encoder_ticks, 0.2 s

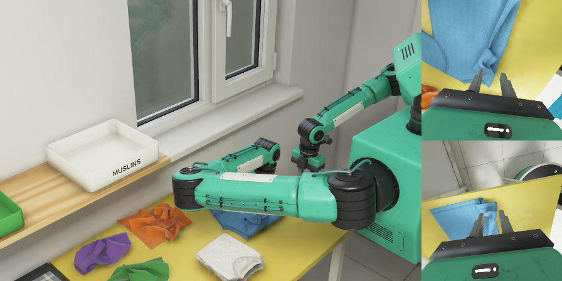R joints 89 39 -111 114 80 -70 -17, 497 -156 862, 0 1 -100, -100 -6 0, 34. L joints 79 28 -97 108 76 -82 0, 501 65 868, 0 1 -100, -99 -14 0, 40. Torso joints 649. Base. Camera -435 1129 1907, 65 -58 -49, -67 -75 0
3066,2497,781,3345,2960,1251,1852,34,2946,2370,943,3281,2918,1118,2045,40,649,0,0,2048

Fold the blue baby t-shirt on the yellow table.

3068,2498,773,3352,2957,1256,1834,34,2944,2369,939,3285,2914,1120,2028,40,649,0,0,2048
